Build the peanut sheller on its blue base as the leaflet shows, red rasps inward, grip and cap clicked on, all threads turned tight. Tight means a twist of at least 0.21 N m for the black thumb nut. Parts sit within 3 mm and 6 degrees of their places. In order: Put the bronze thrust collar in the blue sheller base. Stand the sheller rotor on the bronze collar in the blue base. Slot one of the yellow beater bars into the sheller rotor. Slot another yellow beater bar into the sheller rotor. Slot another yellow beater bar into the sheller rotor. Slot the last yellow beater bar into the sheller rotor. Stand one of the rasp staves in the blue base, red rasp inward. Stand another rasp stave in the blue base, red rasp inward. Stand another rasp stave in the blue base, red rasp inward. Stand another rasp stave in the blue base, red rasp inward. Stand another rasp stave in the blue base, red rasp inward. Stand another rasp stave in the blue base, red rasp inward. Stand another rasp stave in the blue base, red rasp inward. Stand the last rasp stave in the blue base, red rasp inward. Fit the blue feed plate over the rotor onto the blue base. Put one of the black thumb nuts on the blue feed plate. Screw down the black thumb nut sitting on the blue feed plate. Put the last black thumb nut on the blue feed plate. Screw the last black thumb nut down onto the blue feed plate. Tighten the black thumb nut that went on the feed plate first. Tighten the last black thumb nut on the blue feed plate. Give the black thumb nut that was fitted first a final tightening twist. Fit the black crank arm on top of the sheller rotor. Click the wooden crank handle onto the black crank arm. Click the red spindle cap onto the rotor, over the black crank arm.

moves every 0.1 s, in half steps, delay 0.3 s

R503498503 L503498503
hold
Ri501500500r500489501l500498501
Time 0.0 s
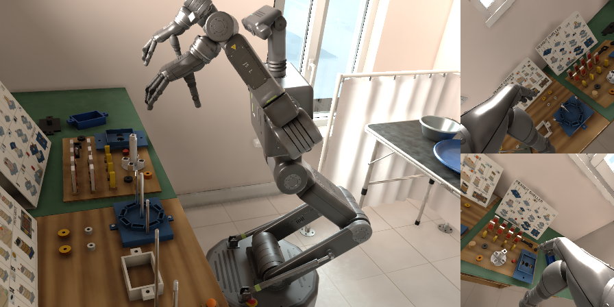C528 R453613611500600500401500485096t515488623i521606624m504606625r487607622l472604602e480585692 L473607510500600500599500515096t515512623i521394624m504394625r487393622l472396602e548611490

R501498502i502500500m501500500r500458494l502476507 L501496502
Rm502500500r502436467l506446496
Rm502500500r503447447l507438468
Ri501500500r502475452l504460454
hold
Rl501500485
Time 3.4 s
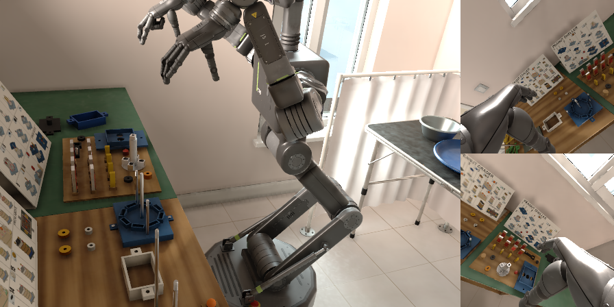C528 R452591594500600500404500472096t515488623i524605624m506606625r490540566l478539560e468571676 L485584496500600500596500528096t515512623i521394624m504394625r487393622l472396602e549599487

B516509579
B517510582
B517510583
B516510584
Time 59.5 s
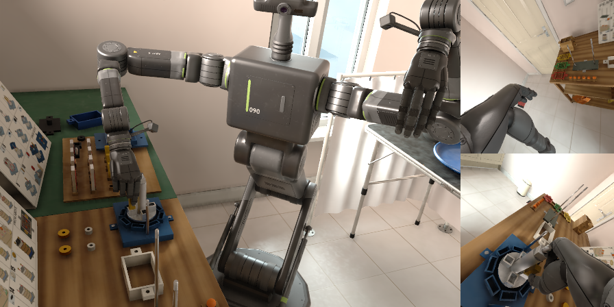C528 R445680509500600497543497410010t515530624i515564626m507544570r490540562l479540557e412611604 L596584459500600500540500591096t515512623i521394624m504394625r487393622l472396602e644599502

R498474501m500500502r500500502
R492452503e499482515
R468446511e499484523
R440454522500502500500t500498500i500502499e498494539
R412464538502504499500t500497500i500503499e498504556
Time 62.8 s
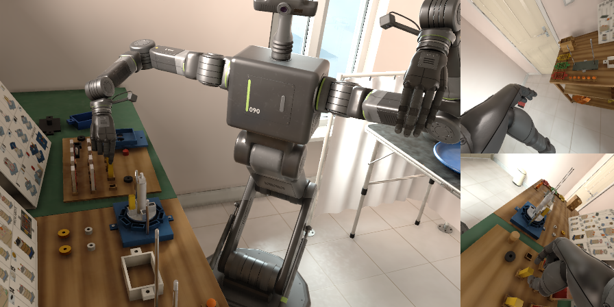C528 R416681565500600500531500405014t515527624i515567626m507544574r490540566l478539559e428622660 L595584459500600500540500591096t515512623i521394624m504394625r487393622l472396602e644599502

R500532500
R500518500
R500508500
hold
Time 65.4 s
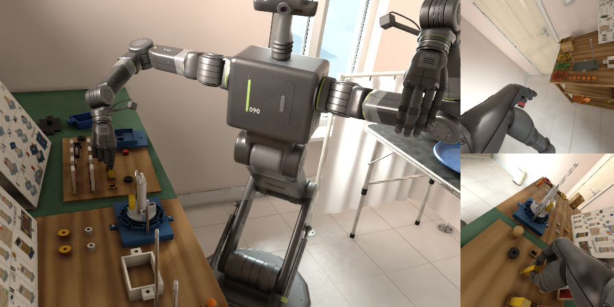C528 R416688565500600500531500405001t515535624i517556626m507544566r490540559l479540554e427621659 L595584459500600500540500591096t515512623i521394624m504394625r487393622l472396602e644599502

R509434489500508500500m500501499r500501499l500501499e504504507
R520412472500524500500e500502500
R533400453500540500500e491500486
R542404437500554500500r499502499
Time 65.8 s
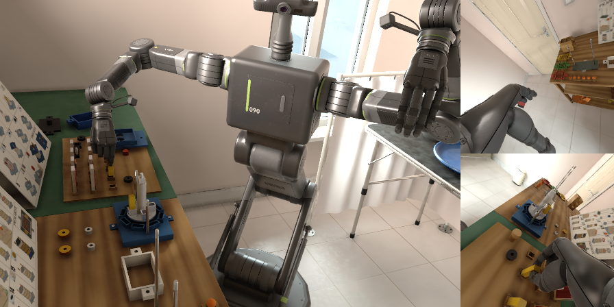C528 R416683565500600500531500405000t515535624i517557626m507544563r490541557l478541552e428621660 L595584459500600500540500591096t515512623i521394624m504394625r487393622l472396602e644599502

R548418429502562499500
R553436425502566499500
R552448423500568500500
R553460421499570498500
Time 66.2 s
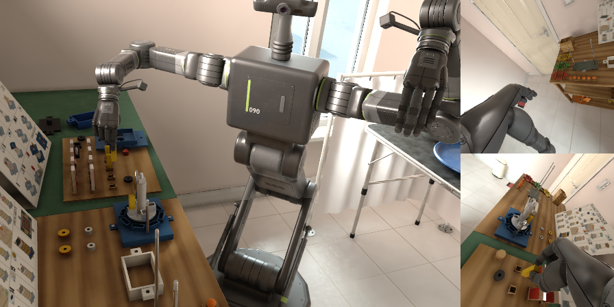C528 R422664557499600500507500400001t515535624i517557626m507545563r490542556l478542551e426621658 L596584459500600500540500591096t515512623i521394624m504394625r487393622l472396602e644599502

R556470416499576498500e457450341
R562484414497580499500e471442314
R560510414498578501500e492448302
R557538418500574500500e512466306
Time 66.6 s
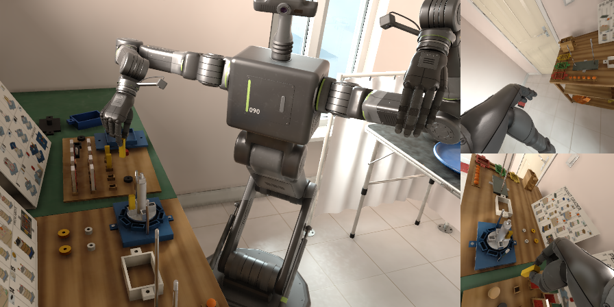C528 R432653542500600501461501408001t515535624i517557626m507545563r490543556l478542551e416614638 L596584459500600500540500591096t515512623i521394624m504394625r487393622l472396602e644600502

R546566436500558500500
R532584457500542500500
R515582482500522500500t503513496
R504562494498508501500
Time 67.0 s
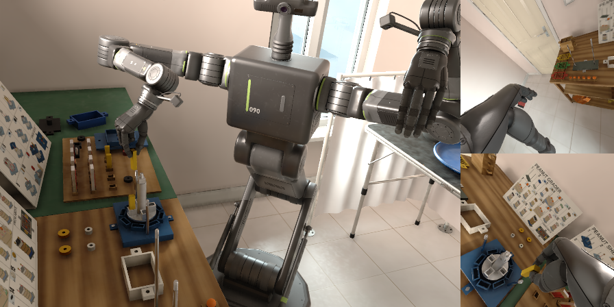C528 R444654524500600500419500441001t515535624i517557626m507545563r490543556l478542551e413605601 L596584459500600500540500591096t515512623i521394624m504394625r487393622l472396602e644599502

R499536503498502501500
R501516502
R501506502
hold
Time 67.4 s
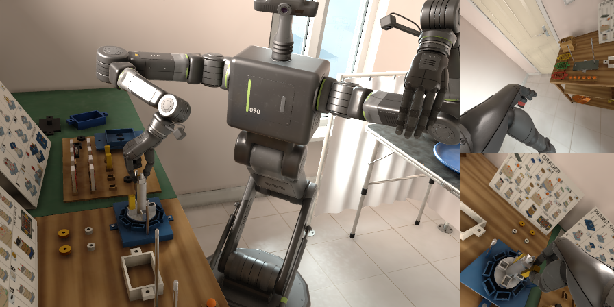C528 R448670518500600500409500458001t516535624i517556626m507545563r490543556l478542551e416610585 L596585459500600500540500591096t515512623i521394624m504394625r487393622l472396602e644599502

R499502503
hold
hold
hold
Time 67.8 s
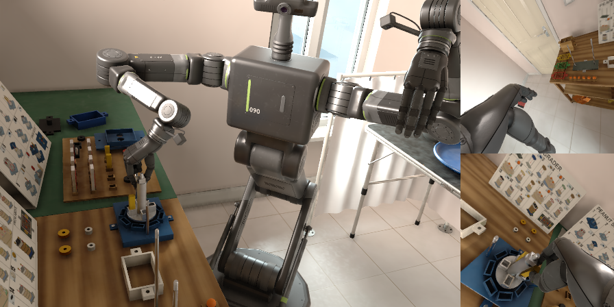C528 R448673518500600500409500458001t516535624i517556626m507545563r490543556l478542551e416611584 L596584459500600500540500591096t515512623i521394624m504394625r487393622l472396602e644599502

hold
hold
hold
R499498504
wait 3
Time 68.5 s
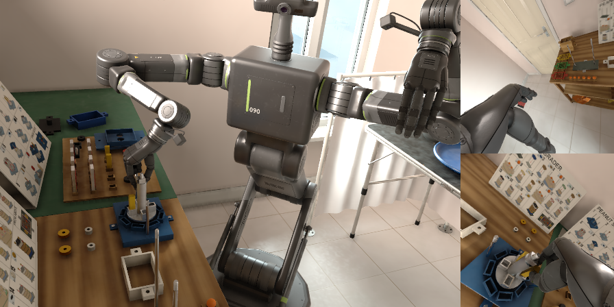C528 R448673518500600500409500458001t516535624i517556626m507545563r490543556l478542551e416612585 L596584459500600500540500591096t515512623i521394624m504394625r487393622l472396602e644599502

R501500502498500501500
R501500502497502503500
R499504503
R499504503
R497504503
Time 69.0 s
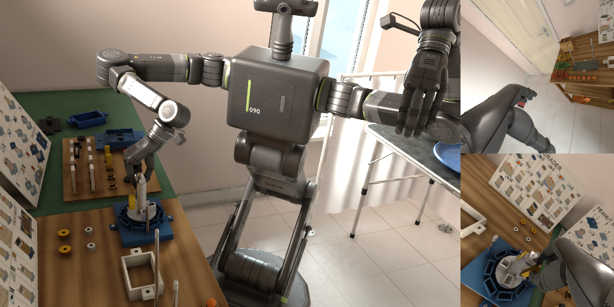C528 R448673519499600499409499458001t516535624i517556626m507545563r490543556l478542551e416612585 L596584459500600500540500591096t515512623i521394624m504394625r487393622l472396602e644599502

R497504503
R497504503
R497506503
R499510503
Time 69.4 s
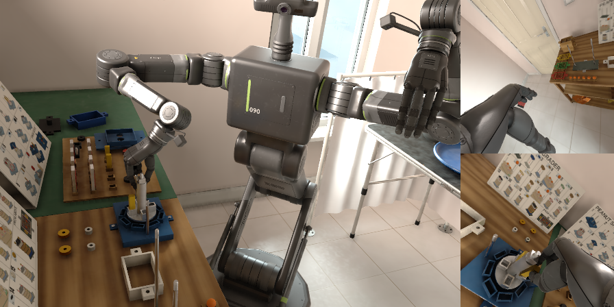C528 R448674519498600499409498459001t516535624i517556626m507545563r490543556l478542551e416612584 L596584459500600500540500591096t515512623i521394624m504394625r487393622l472396602e644599502

R501514502
R502510499
hold
hold
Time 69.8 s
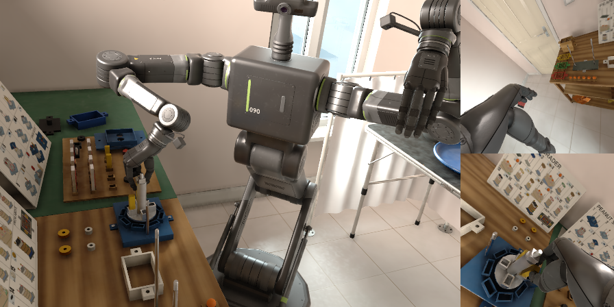C528 R448676519498600499409498459001t516535624i517556626m507545563r490543556l478542551e416613585 L596584459500600500540500591096t515512623i521394624m504394625r487393622l472396602e644599502

hold
R499508503
R499516503t501510497i501489496e503500495
Rt500503499i500496499e501500497
R501502502t500499500i500501500
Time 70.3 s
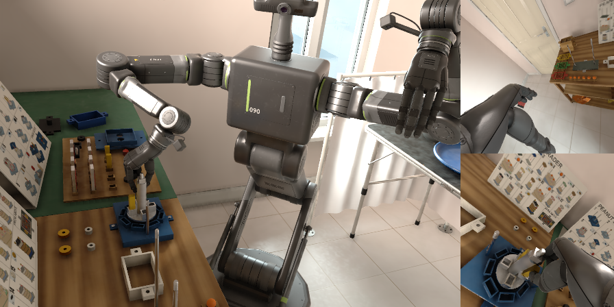C528 R448677519498600499409498459001t516535624i517556626m507545563r490543556l478542551e416614584 L596584459500600500540500591096t515512623i521394624m504394625r487393622l472396602e644599502

Rt500499500
Rt500498500i500502500
Rt500498500i500502500
Rt501496500i500504500
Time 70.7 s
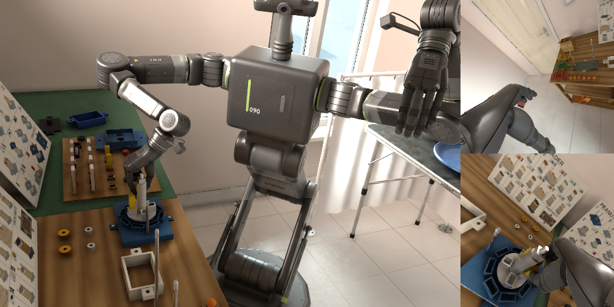C528 R448679519498600499409498459003t516534624i516557626m507545563r490543556l478542551e417614584 L596584459500600500540500591096t515512623i521394624m504394625r487393622l472396602e644599502

Rt500497500i499505500m500500502r500499501l500499501
Rt500499500m500501504r500499502l500500503
Rm500500505r500498506l500499504
Rm499498507r500499504l501497504
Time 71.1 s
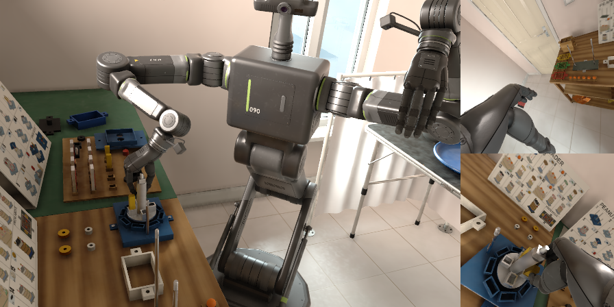C528 R448680519498600499409498459007t516531624i516560626m507545563r490543556l478542551e417614584 L596584459500600500540500591096t515512623i521394624m504394625r487393622l472396602e644599502

Rt499500500m499499505r500499507l501498505
Rr500499505
Rm500500502
R499494503m500500502r500500502l501500502
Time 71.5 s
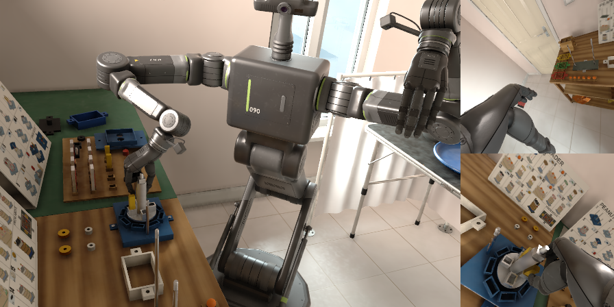C528 R448680519498600499409498459010t516530624i515564626m507545568r490541560l478540555e417614584 L596584459500600500540500591096t515512623i521394624m504394625r487393622l472396602e644599502

R499468503500498500500m500500502
R496440508500496500500m500500502
R486424526500482500500
R470428550500466500500t500498500i500502499
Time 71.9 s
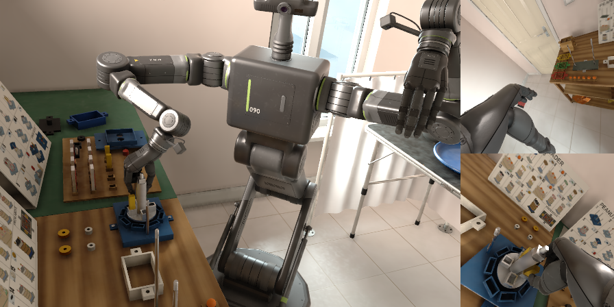C528 R448679519498600499409498459009t515530624i515564626m506544572r490540565l478539559e417614584 L596584459500600500540500591096t515512623i521394624m504394625r487393622l472396602e644599502

R452444577502448499500t500496500i500503499m500500501
R442462598501436497500t500497500
R440484603501430497500
R440498598500432500500
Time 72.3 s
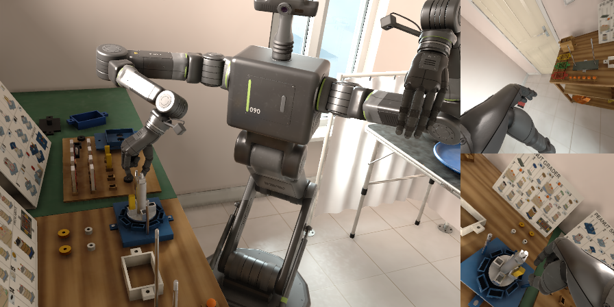C528 R445666523498600499415498448010t515530624i515564626m506544574r490541566l479539560e414609595 L596585458500600500540500591096t515512623i521394624m504394625r487393622l472396602e644599502

R445506593500434500500
R445512588502436499500e573544648
R447516586502438499500
R448524583500440500500
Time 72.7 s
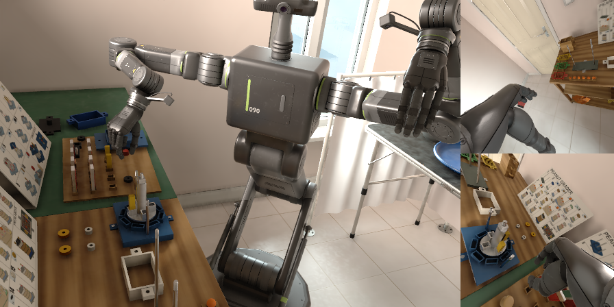C528 R434662543500600499447499415014t515527624i515567625m506544574r490541566l479539560e416615637 L595584459500600500540500591096t515512623i521394624m504394625r487393622l472396602e644599502

R446528584501440502500
R448536583501438502500e540518543
R450546582500438500500e528520526
R460552568500448500500e515516512
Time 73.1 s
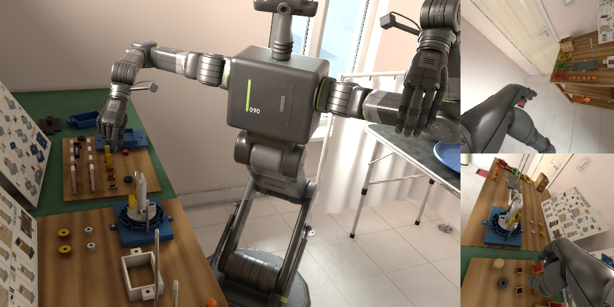C528 R423665561500600500487500401014t515527624i515567625m506544574r490541566l479539560e430622662 L596584459500600500540500591096t515512623i521394624m504394625r487393622l472396602e644599502

R472550543500466500500e505510503
R487540519503484501500
R496524506
R500512500
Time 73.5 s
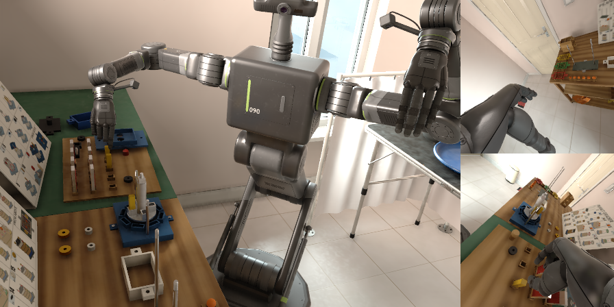C528 R413674577500600499527499404014t515527624i515567625m506544574r490541566l479539560e436625669 L596584459500600500540500591096t515512623i521394624m504394625r487393622l472396602e644600502

R499504498
R499502498
hold
hold
